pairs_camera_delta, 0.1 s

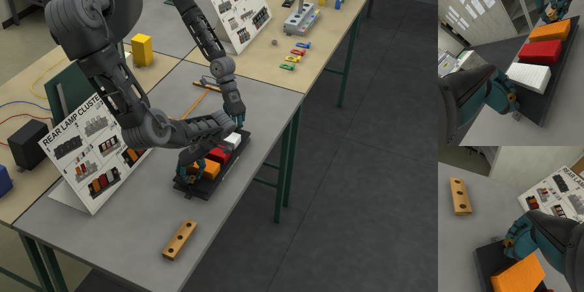R -90 105 1695, 0 74 67, -96 18 -19, 19, tips 15 29 124, 24 63 126, 6 63 125, -10 40 60. L 50 -76 1899, 1 74 67, -46 -59 66, 19, tips 17 -27 124, 24 -60 124, 6 -62 125, -10 -40 62. Base. Camera 1280, 0 -74 -67

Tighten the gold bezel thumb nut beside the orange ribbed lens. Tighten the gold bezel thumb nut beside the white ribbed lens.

R: position x=+0 y=+0 z=+0 rotation rx=+0.1 ry=+9.9 rz=+8.9 grip=-15 thumb thumb_x=+2 thumb_y=+20 thumb_z=-7 index index_x=-2 index_y=-11 index_z=-4 middle middle_x=+0 middle_y=-10 middle_z=-4 ring ring_x=+0 ring_y=+0 ring_z=-2 | L: position x=+0 y=+0 z=+0 rotation rx=-0.2 ry=+10.4 rz=+9.3 grip=-15 thumb thumb_x=+0 thumb_y=-21 thumb_z=-7 index index_x=-1 index_y=+7 index_z=-2 middle middle_x=+0 middle_y=+10 middle_z=-4 ring ring_x=+0 ring_y=+0 ring_z=-3
